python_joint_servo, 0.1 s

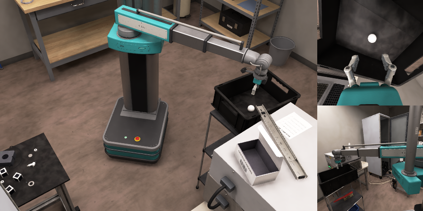R joints -68 190 190 0 -90 0, 375 796 312, -1 0 -100, -92 38 1, 54. Torso joints 767. Camera 1704 475 1433, -70 -12 -70, -17 99 0
arm.servo_j([-1.181, 0.190, 0.190, 0.007, -1.574, 0.002])
arm.gripper.move(0.054)
torso.move(0.767)

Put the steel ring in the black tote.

arm.servo_j([-1.148, 0.179, 0.179, 0.007, -1.574, 0.027])
